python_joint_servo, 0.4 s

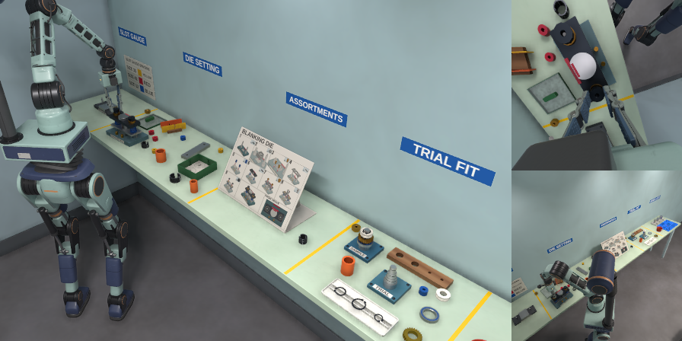R joints -20 30 -39 119 30 41 100, 438 -90 147, 0 0 -100, -67 74 0, 31. Torso joints 421. Base. Camera -1578 -991 1089, 84 8 -53, 10 -100 0
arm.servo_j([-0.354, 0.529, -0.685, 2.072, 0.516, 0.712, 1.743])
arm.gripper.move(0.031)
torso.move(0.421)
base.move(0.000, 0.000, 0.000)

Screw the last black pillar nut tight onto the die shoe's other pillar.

arm.servo_j([-0.494, 0.603, -0.865, 2.078, 0.687, 0.769, 2.414])
arm.gripper.move(0.000)
